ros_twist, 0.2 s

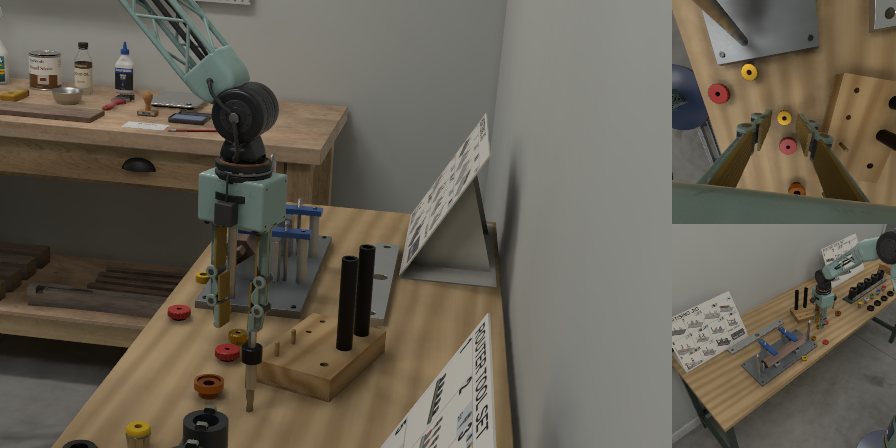R 691 -393 899, 0 0 -100, 76 -65 0, 50. Camera 386 -1909 1558, 28 91 -30, 96 -27 6

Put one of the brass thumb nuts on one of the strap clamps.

twist: {linear: {x: -0.002, y: -0.001, z: -0.062}, angular: {x: 0.00, y: 0.00, z: 0.00}}
gripper: {position: 0.050}
